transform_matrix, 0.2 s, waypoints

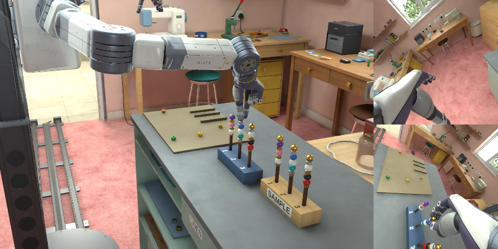R 520 -474 179, 0 0 -100, 63 78 0, 8, tips 15 36 124, 24 59 125, 6 59 125, -10 42 58, -22 41 52. L 500 375 385, 0 0 -100, -96 -29 0, 96, tips 15 12 123, 21 -106 124, 4 -106 125, -13 -107 122, -28 -104 102. Base. Camera -22 -1452 591, 33 87 -37, 93 -36 0
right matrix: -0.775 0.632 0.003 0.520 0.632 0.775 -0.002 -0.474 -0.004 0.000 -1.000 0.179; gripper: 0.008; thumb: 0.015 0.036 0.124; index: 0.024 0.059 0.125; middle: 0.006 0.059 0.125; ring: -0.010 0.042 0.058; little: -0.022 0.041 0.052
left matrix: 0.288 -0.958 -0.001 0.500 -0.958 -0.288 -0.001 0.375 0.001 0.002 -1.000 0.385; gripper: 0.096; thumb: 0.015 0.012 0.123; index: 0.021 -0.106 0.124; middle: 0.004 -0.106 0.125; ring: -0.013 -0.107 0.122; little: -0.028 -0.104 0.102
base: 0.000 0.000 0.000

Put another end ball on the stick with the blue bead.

right matrix: -0.775 0.632 0.003 0.520 0.632 0.775 -0.002 -0.474 -0.004 0.000 -1.000 0.177; gripper: 0.000; thumb: 0.015 0.043 0.122; index: 0.023 0.055 0.125; middle: 0.006 0.055 0.123; ring: -0.010 0.041 0.058; little: -0.021 0.040 0.053
left matrix: 0.284 -0.959 0.000 0.500 -0.959 -0.284 -0.002 0.375 0.002 0.000 -1.000 0.385
base: 0.000 0.000 -0.001
